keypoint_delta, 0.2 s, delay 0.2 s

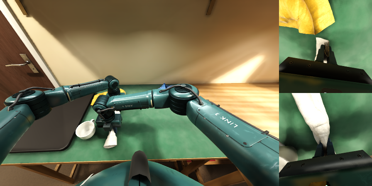R -139 493 266, 5 100 -1, 100 -5 0, 10. L -141 492 427, 3 100 0, 100 -3 -1, 10. Base. Head 0 40. Camera 1311, 0 64 77, 100 0 0

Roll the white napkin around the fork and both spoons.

R500500500488501500512499500 L500500501510500499490500499 B500500500
